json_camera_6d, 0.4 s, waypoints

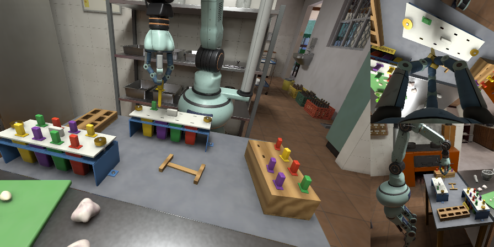R -86 -144 600, -6 89 45, 93 21 -29, 7, tips 0 -9 145, 11 6 146, -11 6 146. Base. Camera 383, 8 -89 -45
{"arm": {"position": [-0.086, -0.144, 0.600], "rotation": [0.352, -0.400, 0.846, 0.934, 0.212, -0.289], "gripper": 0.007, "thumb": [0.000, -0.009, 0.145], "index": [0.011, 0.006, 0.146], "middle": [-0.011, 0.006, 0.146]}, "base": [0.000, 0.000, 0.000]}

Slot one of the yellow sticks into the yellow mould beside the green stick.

{"arm": {"position": [-0.131, -0.135, 0.617], "rotation": [0.232, -0.425, 0.875, 0.970, 0.167, -0.176], "gripper": 0.000, "thumb": [0.000, -0.002, 0.142], "index": [-0.004, 0.001, 0.138], "middle": [0.004, 0.001, 0.138]}, "base": [0.000, 0.000, 0.000]}
